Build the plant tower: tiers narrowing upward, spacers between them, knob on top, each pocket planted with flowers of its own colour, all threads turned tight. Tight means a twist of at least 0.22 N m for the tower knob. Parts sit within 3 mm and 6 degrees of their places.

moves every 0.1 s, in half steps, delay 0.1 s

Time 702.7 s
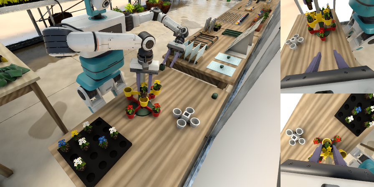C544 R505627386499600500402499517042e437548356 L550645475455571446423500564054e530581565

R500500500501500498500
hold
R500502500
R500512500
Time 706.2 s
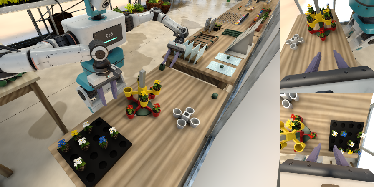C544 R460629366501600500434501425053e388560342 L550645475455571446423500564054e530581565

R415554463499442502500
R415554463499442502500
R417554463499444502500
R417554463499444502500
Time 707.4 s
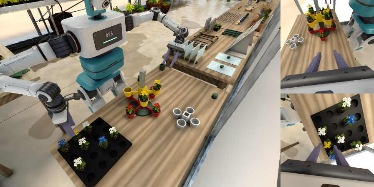C544 R413659346500600500534500406053e341587365 L550645475455571446423500564054e530581565

hold
R502510501
R502522501
R501538498
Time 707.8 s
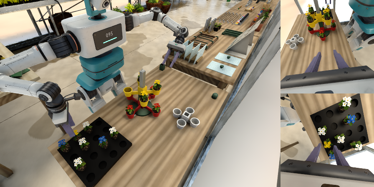C544 R413659346500600500534500406053e341587365 L550645475455571446423500564054e530581565

R501550498
R500556500500498500500
R501556498
R501542498
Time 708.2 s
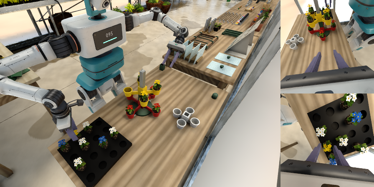C544 R414670346500600500534500406053e343585363 L550645475455571446423500564054e530581565

R500526500
R500512500
hold
hold
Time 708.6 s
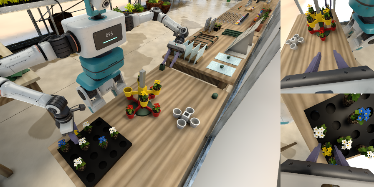C544 R414676345500600500535500406053e344584361 L550645475455571446423500564054e530581565

R500498500501500498497
R500498500501500498496
hold
hold
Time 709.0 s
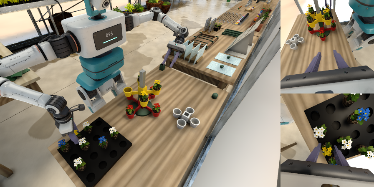C544 R414676345500600500535500406053e344585362 L550645475455571446423500564054e530581565

R500500500500500500497
hold
R500500500500500500497
hold
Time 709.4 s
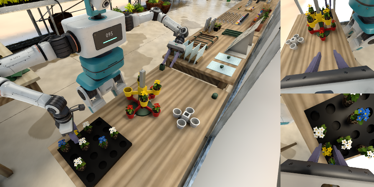C544 R414676345500600500535500406043e344585362 L550645475455571446423500564054e530581565

R500500500500500500497
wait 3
R500488500
R502472501
R502450501
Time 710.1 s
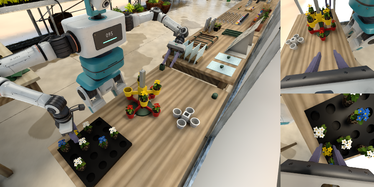C544 R414675345500600500535500406042e344585362 L550645475455571446423500564054e530581565

R502430504499496502500
R513418513499488502500
R524416521500478500500
R535414530500470500500
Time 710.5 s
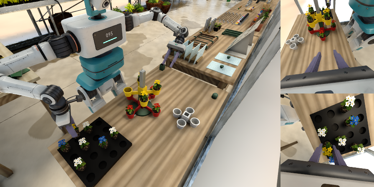C544 R415661347500600500538500408042e342585364 L550645475455571446423500564054e530581565

R543414536502464501500
R547418540502458501500
R551428545502456501500
R557446553500448500500
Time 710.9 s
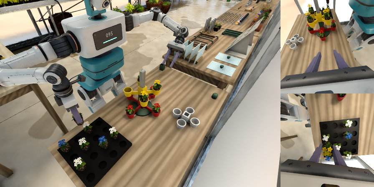C544 R424642355500600500562500422042e349581357 L550645475455571446423500564054e530581565

R567466561500440500500
R573480565502436501500e592452451
R578488569503432500500e606448459
R581488569501430498500e614450468
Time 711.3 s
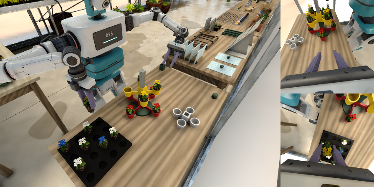C544 R436633366500600499587500450042e367572346 L550645475455571446423500564054e530581565

R581490569501430498500e617454478
R579490570501432498500
R579490570501432498500
R579490570501430498500
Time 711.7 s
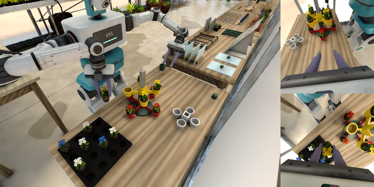C544 R456630383500600499600501509042e394561341 L550645475455571446423500564054e530581565

R579490568501430498500
R576490565501434498500e606484528
R570490560501440498500e592486532
R552492547501454498500
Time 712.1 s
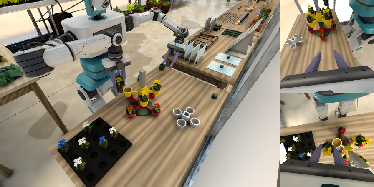C544 R473628399499600499581501558042e421557345 L550645475455571446423500564054e530581565

R530496529501472498500
R516498512501488498500
hold
hold
